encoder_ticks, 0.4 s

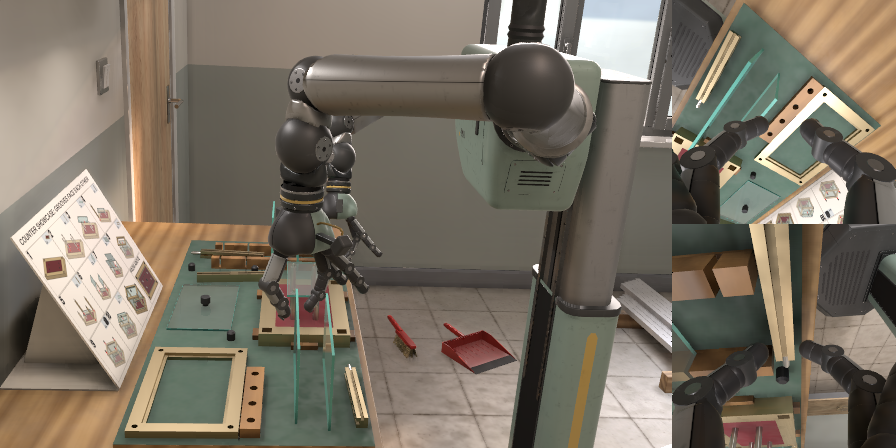R joints 52 77 -75 126 -63 -6 -47, 354 -277 42, 0 31 -95, -100 0 0, 25, tips 0 -22 145, 23 100 131, 0 20 146, -23 99 133. L joints 128 65 -127 114 -82 13 -11, 457 385 219, 0 -1 -100, 82 57 0, 26, tips 0 23 145, 23 -102 129, 0 -21 146, -23 -99 132. Torso joints 792. Base. Camera 479 1323 656, -7 -95 -32, -100 6 5
2641,2927,1196,3481,1326,1977,1508,25,0,-22,145,23,100,131,0,20,146,-23,99,133,3507,2789,604,3341,1114,2199,1924,26,0,23,145,23,-102,129,0,-21,146,-23,-99,132,792,0,0,2048

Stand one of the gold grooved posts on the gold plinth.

2625,2921,1188,3467,1344,1964,1492,25,0,-22,145,23,103,129,0,21,146,-23,102,129,3507,2789,604,3341,1114,2199,1924,26,0,22,145,23,-102,129,0,-22,146,-23,-103,128,792,0,0,2048
